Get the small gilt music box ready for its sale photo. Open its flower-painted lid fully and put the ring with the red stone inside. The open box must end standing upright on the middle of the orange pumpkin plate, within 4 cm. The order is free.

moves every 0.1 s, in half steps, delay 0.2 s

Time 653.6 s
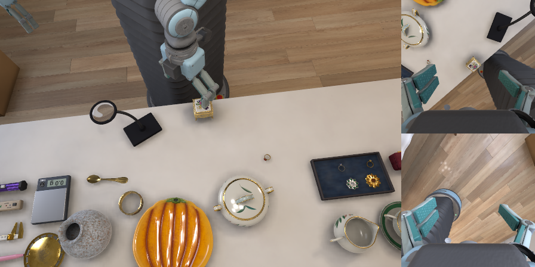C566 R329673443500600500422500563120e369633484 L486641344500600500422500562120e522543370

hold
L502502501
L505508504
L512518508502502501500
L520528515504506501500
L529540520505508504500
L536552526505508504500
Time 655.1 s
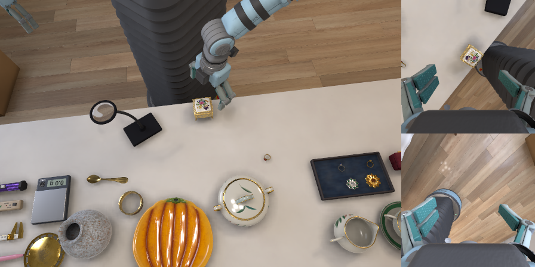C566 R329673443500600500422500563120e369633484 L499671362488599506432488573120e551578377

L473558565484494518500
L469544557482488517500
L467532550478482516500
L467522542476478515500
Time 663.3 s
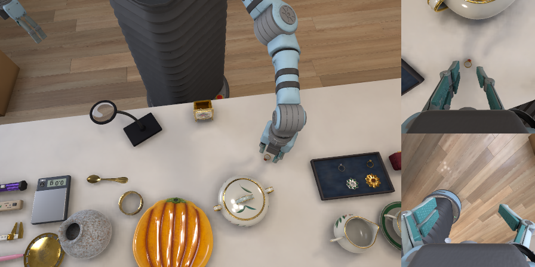C566 R329686443500600500422500563120e369646484 L546698321500600500411500545037e541625379

hold
hold
L500520500
L500538500
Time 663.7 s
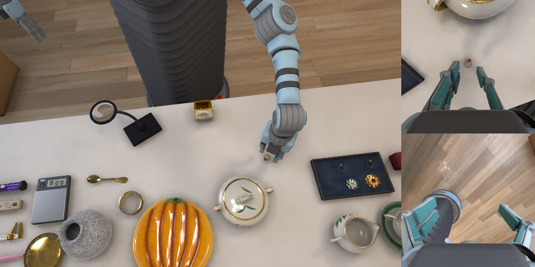C566 R329686443500600500422500563120e369646484 L546697321500600500411500545037e541625379

L500540500
L501534498
L501520498
L500508500
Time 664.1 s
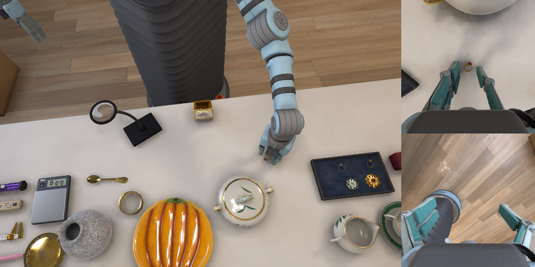C566 R329686443500600500422500563120e369646484 L546704321500600500411500545036e537628378

hold
hold
L500500500500500500478
hold
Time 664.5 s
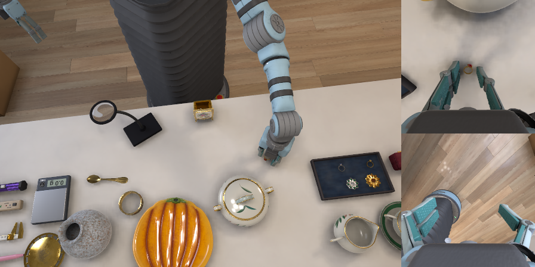C566 R329686443500600500422500563120e369646484 L546706321500600500411500545037e535629377

hold
hold
hold
hold
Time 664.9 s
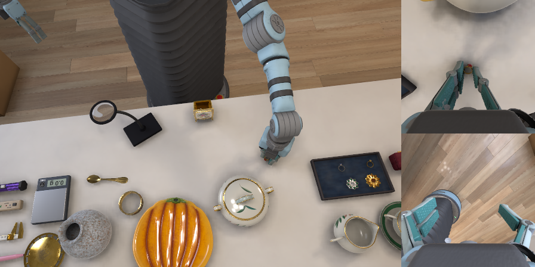C566 R329686443500600500422500563120e369646484 L546706321500600500411500545019e534629377

L492470506498494499500
L481442519500490500500
L462442546502488501500
L445462566506484502500
L433480581510484503500
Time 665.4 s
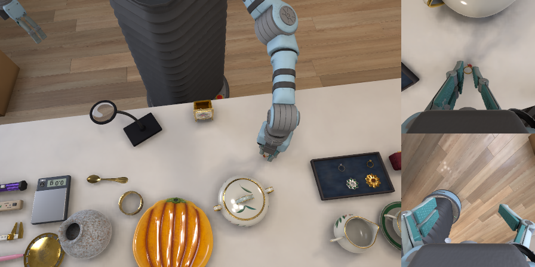C566 R329686443500600500422500563120e369646484 L543699323502600499409502541019e542627381

L430492585510484503500
L430498586510484501500
L430496585510484501500
L429492582508480502500
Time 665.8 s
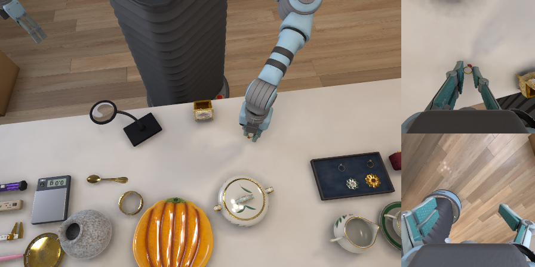C566 R329686443500600500422500563120e369646484 L530695339503600502405502530019e554616387

L428490579503476503500
L428484573499472504500
L426482566496470505500
L421484550497470503500
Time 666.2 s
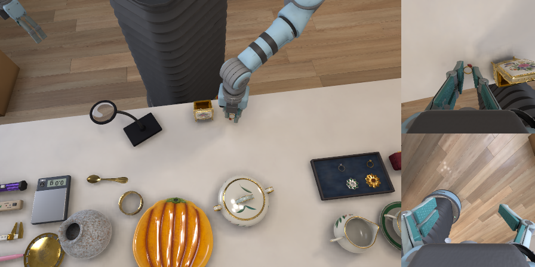C566 R329686443500600500422500563120e369646484 L515693355502600504401502515019e557611387

L417488530495472503500
L424494507496478501500
L439502493497486501500
L465504491
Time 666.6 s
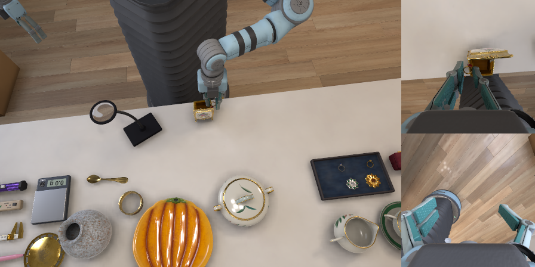C566 R329686443500600500422500563120e369646484 L500690364500600500400500495019e553626393

L487502496
hold
hold
L494500504500496500500
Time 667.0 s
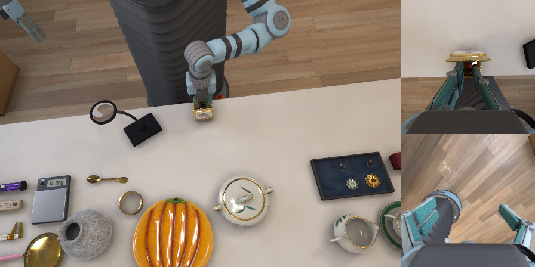C566 R329686443500600500422500563120e369646484 L493691362500600500400500491019e543640396

L487498508500492500500
L489498507
L495500503500496500500
hold
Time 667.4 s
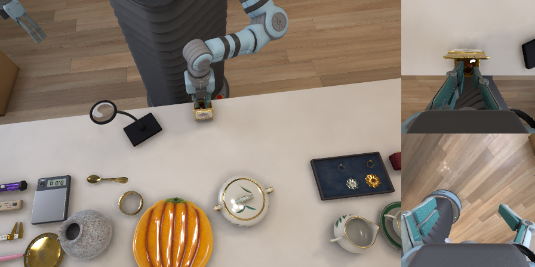C566 R329686443500600500422500563120e369646484 L492690364500600500401500488019e542642396

hold
hold
hold
hold
L508508502500496500500
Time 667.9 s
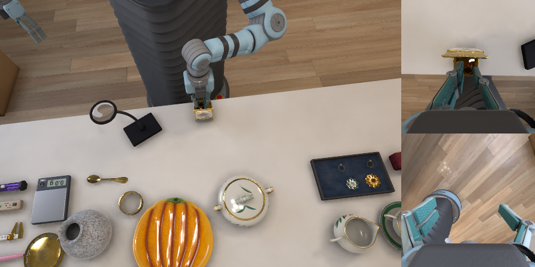C566 R329686443500600500422500563120e369646484 L492691364500600500401500487019e541643397

L514520502500490500500
L512528502
L504526501500496500500
L499516502
L500506500
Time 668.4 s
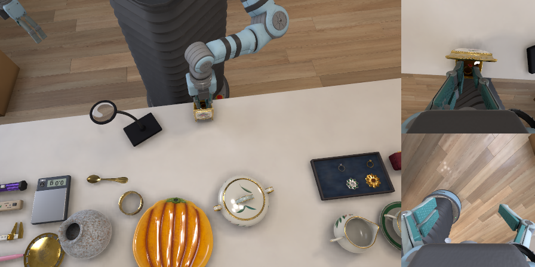C566 R329686443500600500422500563120e369646484 L493694364500600500402500482019e543642398

hold
hold
L502500501500500500510
L502500501500500500505
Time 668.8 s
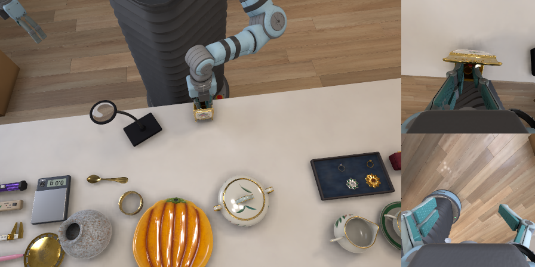C566 R329686443500600500422500563120e369646484 L493696364500600500402500482019e542644399

hold
L500502500
L500500500
L500494500
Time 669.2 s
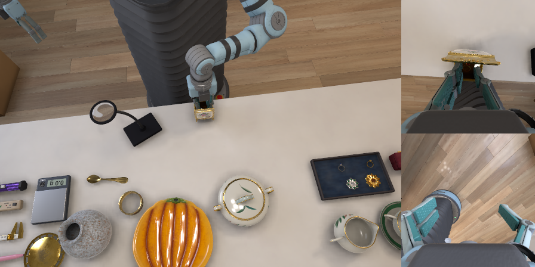C566 R329686443500600500422500563120e369646484 L494696364500600500402500482024e542644399

L500488500
L500488500
hold
hold
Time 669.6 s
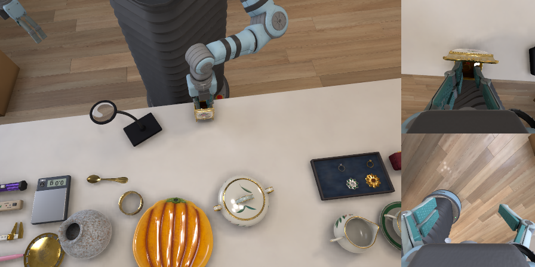C566 R329686443500600500422500563120e369646484 L494695364500600500402500482024e542643399

hold
L499498502490500499540
L499496504478500495540
L498496506470500494540
L498494506466500493540
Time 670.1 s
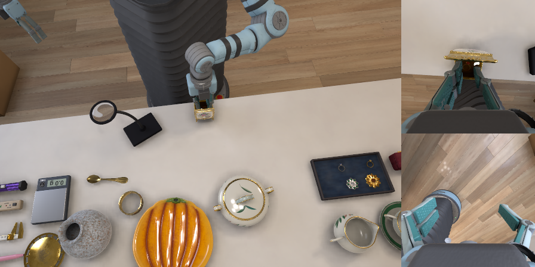C566 R329686443500600500422500563120e369646484 L494694364500600497402500482027e543643399

L498492506465500493528
L499494504464500495500
L499502502464500495500
L501510498465498493500
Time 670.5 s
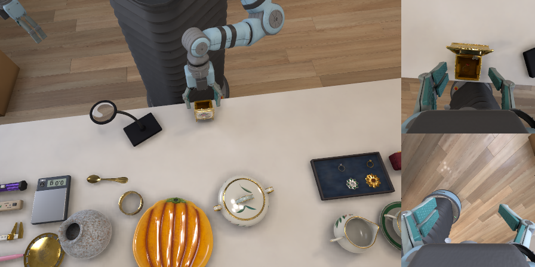C566 R329686443500600500422500563120e369646484 L493693365505597475402500482088e542649409

L503516497463498492500
L504518495463500492500
L504518495463500492500
L502518494463500492500
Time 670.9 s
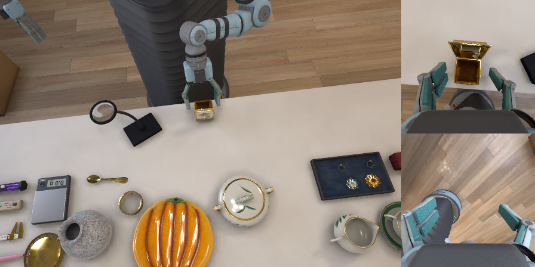C566 R329686443500600500422500563120e369646484 L493694365509587451402499481088e535656428

L501518496463500492500
L501518498465500493500
L501516498470500494500
L499514497476502496500
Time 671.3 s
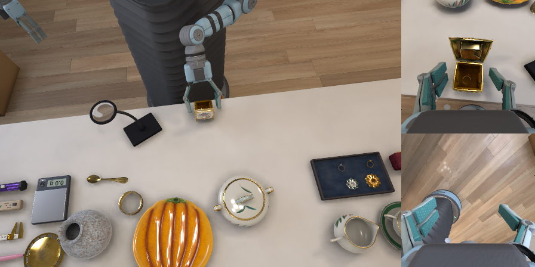C566 R329686443500600500422500563120e369646484 L494698363513571431402500481088e527658447

L498508499486502498500
hold
hold
hold
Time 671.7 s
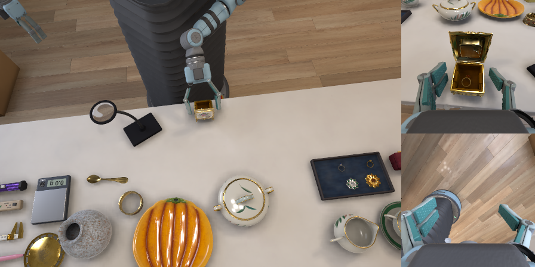C566 R329686443500600500422500563120e369646484 L494700363515558420402500482088e523657455

L500500500499500502466
hold
L500500500500500500500
hold
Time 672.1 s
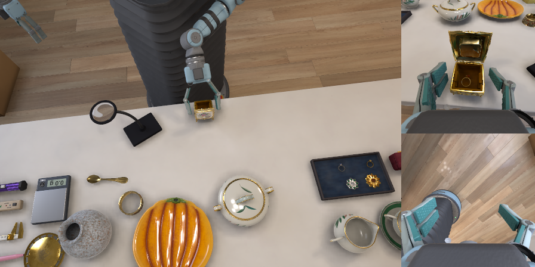C566 R329686443500600500422500563120e369646484 L494701363515557419402500482084e523657455

hold
hold
hold
hold
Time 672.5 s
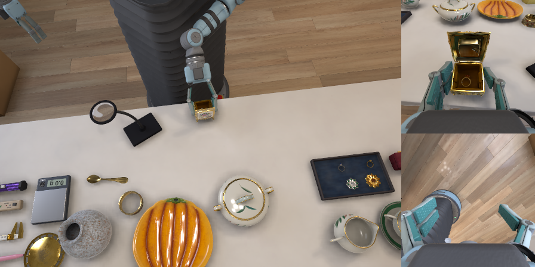C566 R329686443500600500422500563120e369646484 L494700363515557419402500482064e523657455

L499476491500502500500
L496450480500506500500
L489434456500510500500
L484430432498510499500
L481446412498510499500
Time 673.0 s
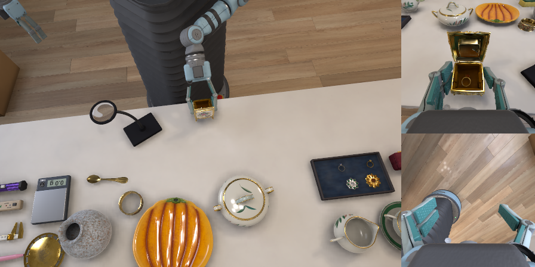C566 R329686443500600500422500563120e369646484 L493694360512558420401500485064e525657453

L477464402498508499500
L477474398498508499500
L477476398498508499500
L477474398497508501500
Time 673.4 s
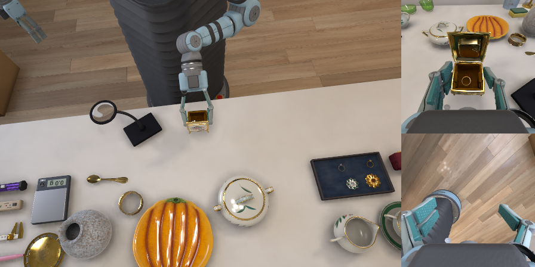C566 R329686443500600500422500563120e369646484 L489684342507558419400500491064e529659431

L478474400497508501500
L478474400499510502500
L476476400500510500500
L476476400498510499500
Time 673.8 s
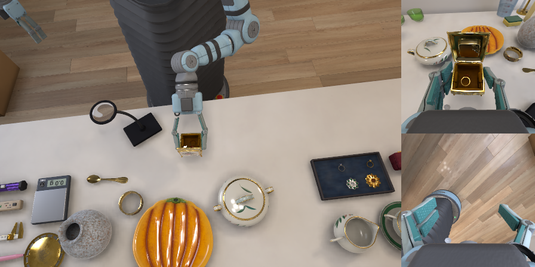C566 R329686443500600500422500563120e369646484 L484680320503558418400500497064e526658410

L476476400497510501500
L476476400497510501500
L476476400497510501500
L476476400497512501500
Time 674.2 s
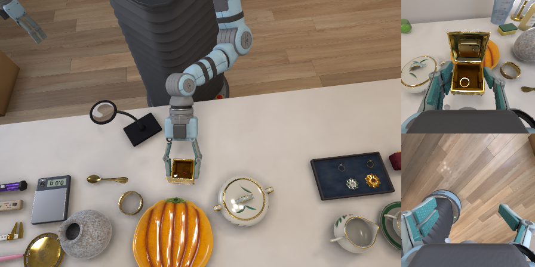C566 R329686443500600500422500563120e369646484 L479676298497558419400500504064e519653394

L475476401497512501500
L475476401498510499500
L476478406498508499500
L479480422498508499500
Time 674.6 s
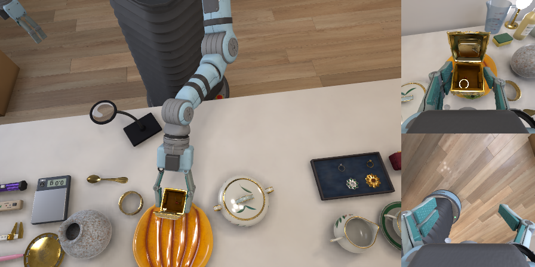C566 R329686443500600500422500563120e369646484 L475671276490558419401500512064e507645379

L484484446498506499500
L490490473
hold
hold
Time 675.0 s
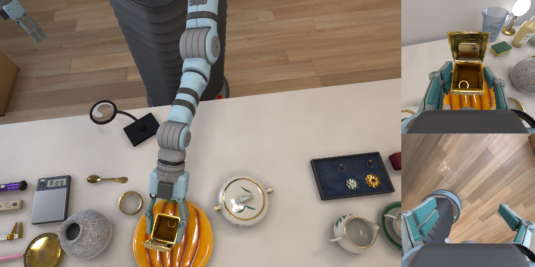C566 R329686443500600500422500563120e369646484 L471668261486558419401500517064e494629367

hold
hold
hold
R500504500 L497502501
R499512502e500514500 L499512502e500512500
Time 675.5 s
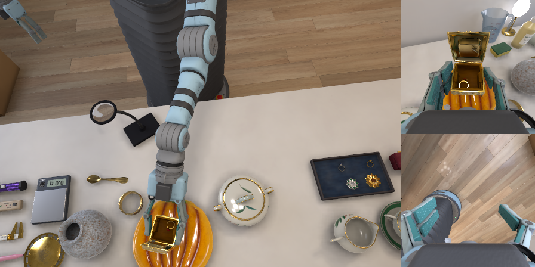C566 R329686443500600500422500563120e369646484 L471668261487557419401500517064e493627366

R499526502e500530500 L500524500e502530501
R499542502e500544500 L500540500e503544499
R500552500e502548501 L500550500e499544497
R500554500e504546501 L500552500e496540499
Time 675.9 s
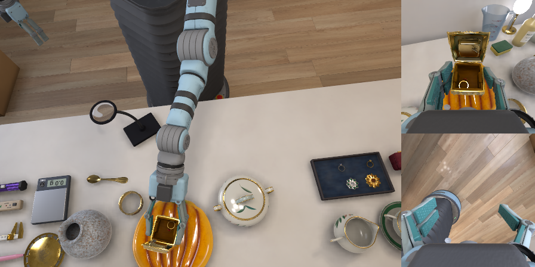C566 R329690443500600500422500563120e369649484 L471672261487557419401500517064e492629366

R500546500e502544501 L500544500e498538499
R500540500e500542500 L499538502e500542500
R500538500e500542500 L499538502e502542501
R502538501e500542500 L499538502e502542501
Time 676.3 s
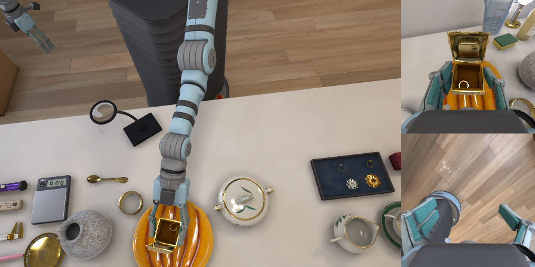C566 R329701443500600500422500563120e370658484 L471682261487557419401500517064e492638365

R502538501e500542500 L500536500e502542501
R499540502e500542500 L500540500e502542501
R499542502e500542500 L500540500e503544499
R499540502e498544499 L500538500e502546501
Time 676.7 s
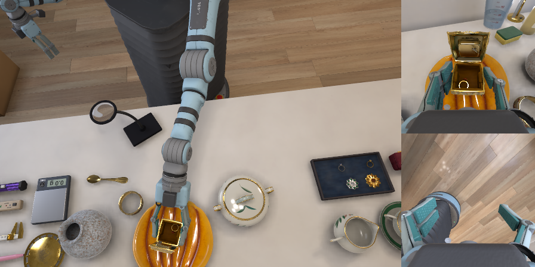C566 R329709443500600500422500563120e370667484 L471691261487557419401500517064e492646365

R500532500e496542499 L502530501e506550502
R500520500e496528499 L500518500e506534502
hold
R499500502
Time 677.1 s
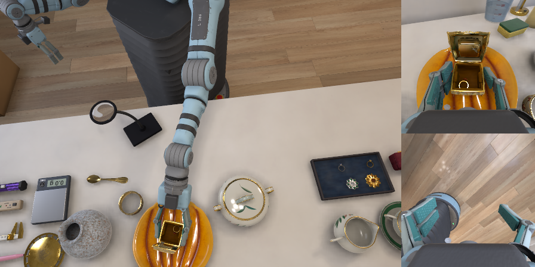C566 R329716443500600500422500563120e369676484 L471699261487557419401500517064e492656365

hold
hold
hold
L499502502500500500518
hold
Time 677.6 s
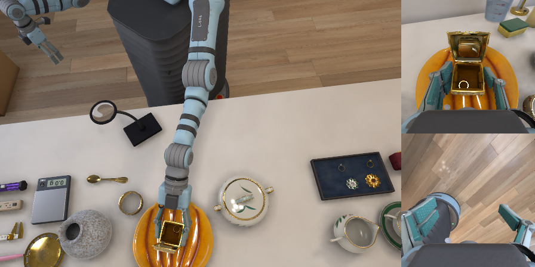C566 R329717443500600500422500563120e369677484 L471699261487557419401500517064e492658365

hold
hold
hold
hold
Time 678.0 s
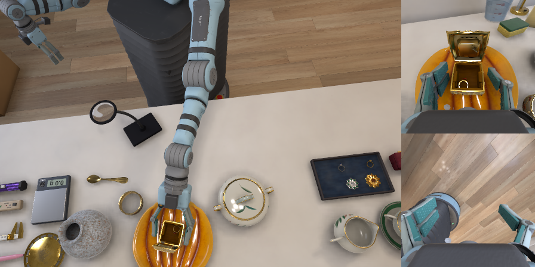C566 R329717443500600500422500563120e369677484 L470699261487557419401500517082e492658366

L504492508
L506474525502500501500
L508456545504500499500
L509440556509502499500
L511432556516502497500
